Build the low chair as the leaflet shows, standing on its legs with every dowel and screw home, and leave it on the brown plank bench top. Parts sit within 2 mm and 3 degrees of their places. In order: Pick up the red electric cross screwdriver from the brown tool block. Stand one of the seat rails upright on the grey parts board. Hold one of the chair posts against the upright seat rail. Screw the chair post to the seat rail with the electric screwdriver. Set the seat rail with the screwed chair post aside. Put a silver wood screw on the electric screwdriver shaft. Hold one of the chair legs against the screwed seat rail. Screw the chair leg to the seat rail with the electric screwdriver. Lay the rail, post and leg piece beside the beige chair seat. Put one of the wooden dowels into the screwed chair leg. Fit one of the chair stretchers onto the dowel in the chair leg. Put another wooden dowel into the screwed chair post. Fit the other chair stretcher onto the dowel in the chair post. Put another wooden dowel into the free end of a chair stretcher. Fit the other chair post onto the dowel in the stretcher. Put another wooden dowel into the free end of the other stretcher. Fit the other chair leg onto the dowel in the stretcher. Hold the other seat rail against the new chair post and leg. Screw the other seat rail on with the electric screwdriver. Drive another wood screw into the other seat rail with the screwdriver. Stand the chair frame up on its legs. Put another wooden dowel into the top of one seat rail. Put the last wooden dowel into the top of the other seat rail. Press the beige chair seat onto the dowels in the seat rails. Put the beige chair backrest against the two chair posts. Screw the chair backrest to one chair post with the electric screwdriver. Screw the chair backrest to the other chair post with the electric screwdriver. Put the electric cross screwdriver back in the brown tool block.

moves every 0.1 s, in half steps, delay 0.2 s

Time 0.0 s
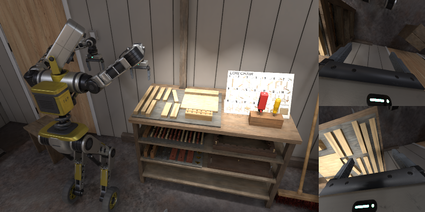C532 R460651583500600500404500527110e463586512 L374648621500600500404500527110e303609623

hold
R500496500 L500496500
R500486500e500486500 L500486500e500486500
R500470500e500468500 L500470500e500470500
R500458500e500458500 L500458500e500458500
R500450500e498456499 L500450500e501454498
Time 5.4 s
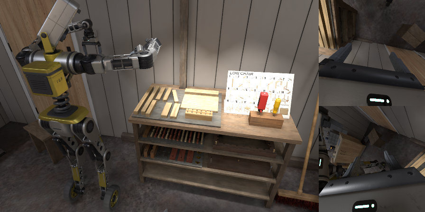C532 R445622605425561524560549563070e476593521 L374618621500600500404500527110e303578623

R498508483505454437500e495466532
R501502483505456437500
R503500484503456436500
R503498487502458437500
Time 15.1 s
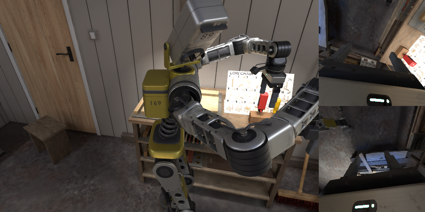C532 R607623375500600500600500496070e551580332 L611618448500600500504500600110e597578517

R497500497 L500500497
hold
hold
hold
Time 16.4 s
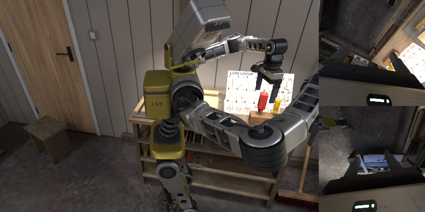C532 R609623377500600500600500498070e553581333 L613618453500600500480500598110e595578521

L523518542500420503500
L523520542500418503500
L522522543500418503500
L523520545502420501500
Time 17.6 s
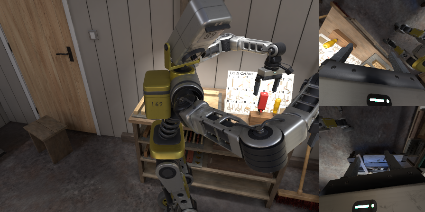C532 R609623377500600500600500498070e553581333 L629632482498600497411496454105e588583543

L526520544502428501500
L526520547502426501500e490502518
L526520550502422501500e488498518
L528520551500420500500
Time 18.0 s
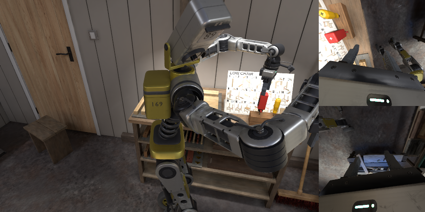C532 R609623377500600500600500498070e553580333 L634636493498600497451496413072e586584548

L528522551502418501500
L528522551502418501500
L528522551502420501500
L528522551502420501500
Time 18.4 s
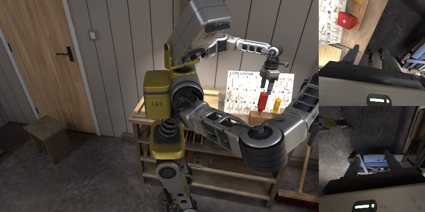C532 R609623377500600500600500498070e553581333 L641641504500600496511496401072e584586551

L528524551502420501500
L529524550504420501500
L529526550504420501500
L526528547502422501500
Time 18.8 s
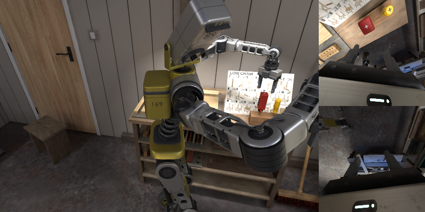C532 R609623377500600500600500498070e553581333 L647646516500600498567499426072e584588552

L524530543502430501500
L517530530503450500500
L510526516503472500500
L504514508501488498500
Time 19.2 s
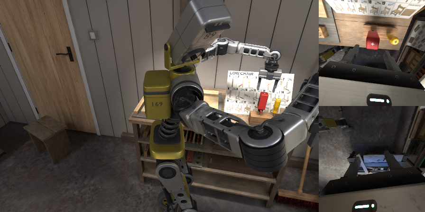C532 R609623377500600500600500498070e553581333 L652653525500600499595500468072e585591551

hold
L500500500500500500500
hold
hold
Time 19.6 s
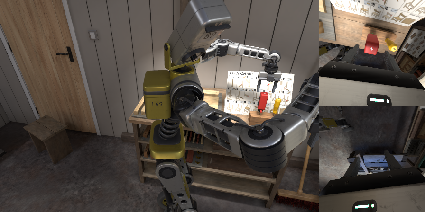C532 R609623377500600500600500498070e553581333 L653655526500600500596500473072e585592551

hold
L498514499
L498530499500500500495e500508500
L497546500e505512497
L500558500500500500496
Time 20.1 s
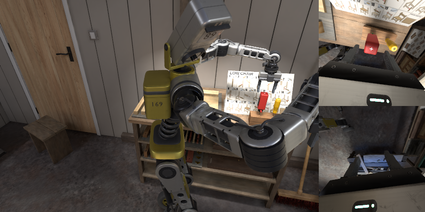C532 R609623377500600500600500498070e553581333 L652657525500600500596500473072e586593551

L500564500
L500560500500500500497
L500550500
L500536500
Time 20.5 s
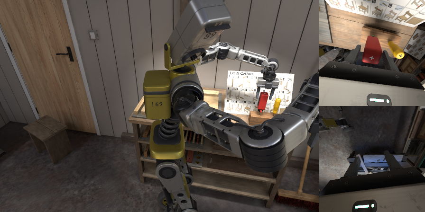C532 R609623377500600500600500498070e553581333 L652669525500600500596500473060e587598549

L500518500
L500506500
hold
L500500500500500500460
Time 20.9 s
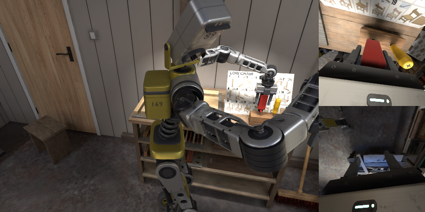C532 R609623377500600500600500498070e553581333 L652676525500600500596500473060e587601548

L500500500500500500460
L500498500500500500460
L500500500500500500490
L500500500500500500490
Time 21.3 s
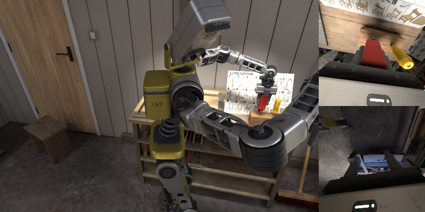C532 R609623377500600500600500498070e553581333 L652676525500600500596500473042e587601548

L500500500500500500490
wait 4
L500486500
L500472500
L500456500
L500444500
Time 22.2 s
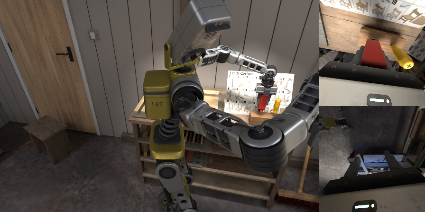C532 R609623377500600500600500498070e553581333 L652675525500600500596500473042e587600549

L500442500
L500444500
L501454498
L500466500
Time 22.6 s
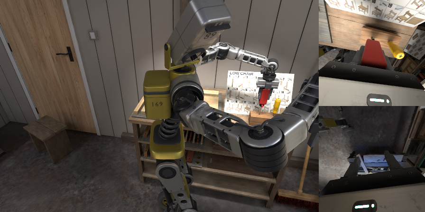C532 R609623377500600500600500498070e553581333 L652663526500600500596500473042e586595550

L500482500
hold
L500498500
hold
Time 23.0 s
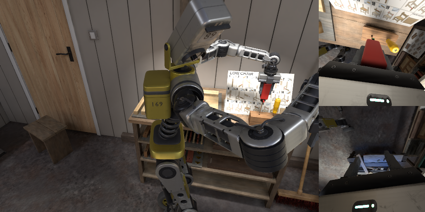C532 R609623377500600500600500498070e553581333 L652658525500600500596500473042e586593550

hold
L490494487500502500500
L479488472500504500500
L461480453500512500500
L445476435500522500500
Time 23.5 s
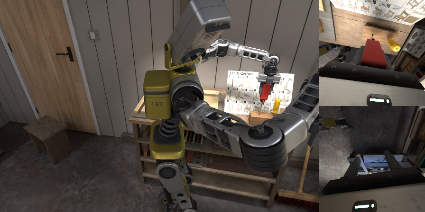C532 R609623377500600500600500498070e553581333 L650657523500600500596500472042e585592551

L438474421497530500500
L433472417497534500500
L435472419499532502500e499476494
L441474426499526502500
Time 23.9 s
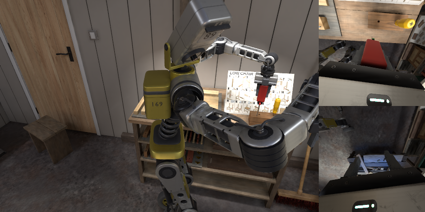C532 R609623377500600500600500498070e553581333 L637651506500600499588499452042e583588554

L456482443499516502500
L472488464
L487492484499502502500
hold
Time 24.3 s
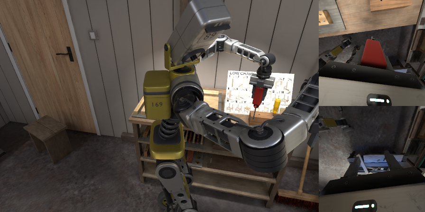C532 R609623377500600500600500498070e553581333 L627648494500600499581500442042e584585552

hold
hold
B498500500
B492500499
B484500497
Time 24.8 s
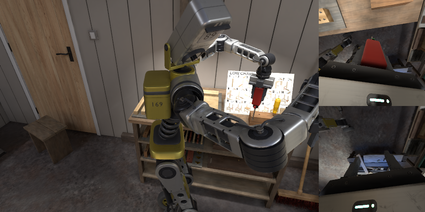C532 R609623377500600500600500498070e553581333 L627647494499600498581500441042e583585552

B475500496
B466500495
B458500494
B452500493
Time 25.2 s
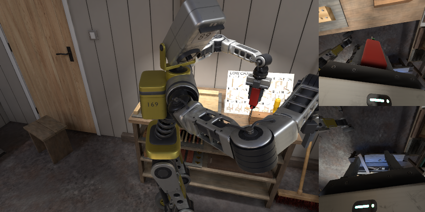C532 R600623376500600500600500497070e542581332 L619647493499600498580500440042e574585551

B447501493
B442501492
B437500491
B434500491
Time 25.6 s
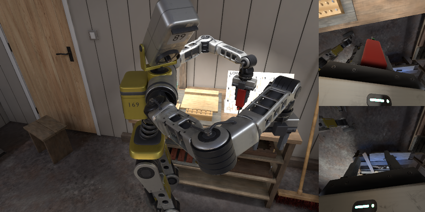C532 R576623375500600500600500495070e516581332 L598647491499600499579500439042e553585550

B432501490
B431501490
B432501490
B433500491
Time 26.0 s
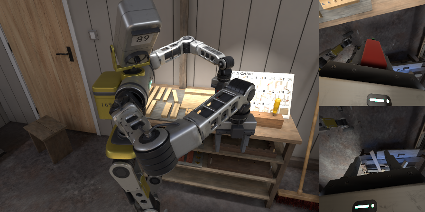C532 R544623374500600500600500492070e482581333 L569647489499600499577500436042e526585550

B435500491
B439501491
B444501492
B449500493
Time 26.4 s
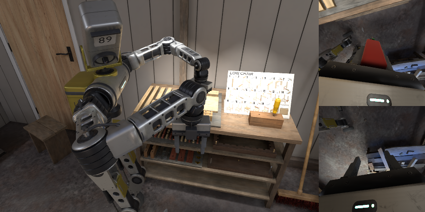C532 R512623374500600500599500489070e449581335 L540647489499600499575500434042e500585550

B455500493
B462500494
B470500496
B478500497
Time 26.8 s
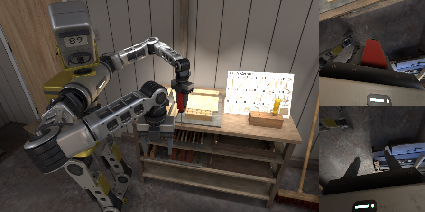C532 R488623374500600500599500487070e426581337 L519647489499600499574500432042e481585551

B486500498
hold
B506500507
B519501519
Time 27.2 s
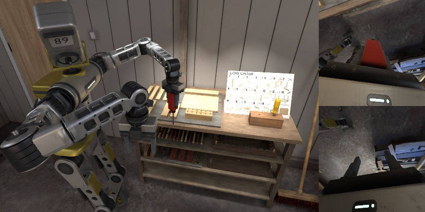C532 R479623375500600500599500486070e419581338 L511647489499600499573500432042e475585551

B531501532
R506502502 L503502503 B541501543
B550502552
R502500501 B557503559
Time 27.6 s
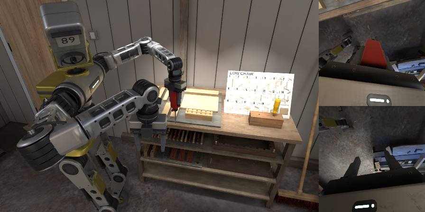C532 R495623380500600500600500493070e443581340 L518647496499600498578500437042e479585558

R503500503 B561504563
L500498503 B562504565
B560504563
B555503558
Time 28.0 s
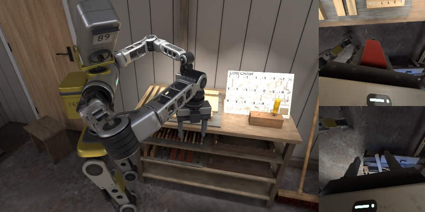C532 R535623400500600500599500512070e492581351 L536647518499600498588500453042e486585572

B548502551
L498498499 B539502541
B529501530
B517500517
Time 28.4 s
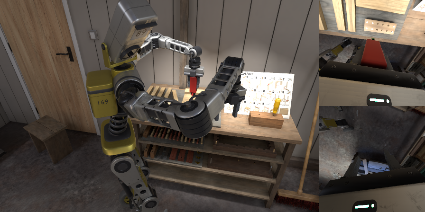C532 R567623424500600499596500528070e530581367 L548648541499600498595500468042e489585584

R495498496 L498496496
hold
R495498496
hold
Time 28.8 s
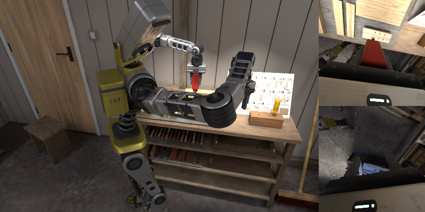C532 R574623431500600499595500533070e537581371 L551648547499600498596500473042e490585586

hold
hold
hold
L496514502
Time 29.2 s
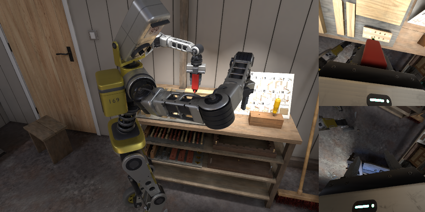C532 R574623431500600500595500532070e537581370 L550648547500600498596500472042e490585586

L493530505500498500500
L492538506500496500500
L495534506
L496518505
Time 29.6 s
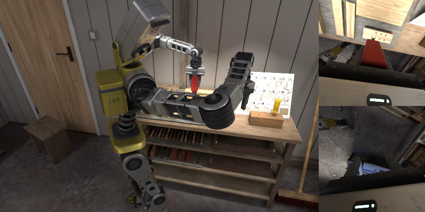C532 R574623431500600500595500533070e537581370 L549653548500600498597500474042e489588587

L499504502
hold
L498498499502500501500
hold
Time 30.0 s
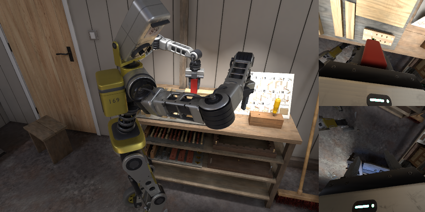C532 R574623431500600500595500532070e537581370 L549656548500600498597500474042e489589588

hold
hold
L499506504
L498516509498498499500
L497522510
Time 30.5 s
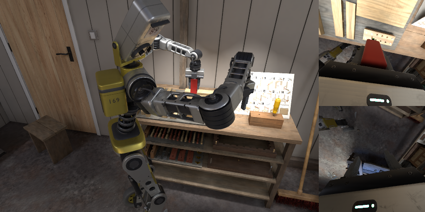C532 R574623431500600500595500533070e537581370 L549657548499600499597500474042e489589588

L498520506
L500518503
L500514500
L500512500
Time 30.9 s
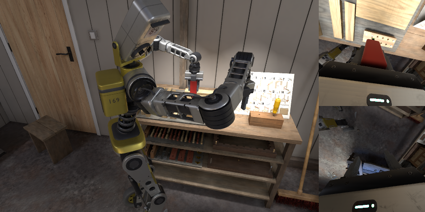C532 R574623431500600500595500533070e537581370 L548661550500600498597500475042e489591588

L500514500
L499516502
L497520500
L497522500
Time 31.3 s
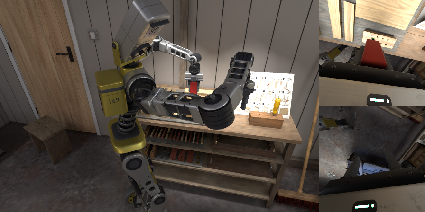C532 R574623431500600500595500533070e537581370 L549662550500600499597500475042e489592588

hold
hold
hold
hold
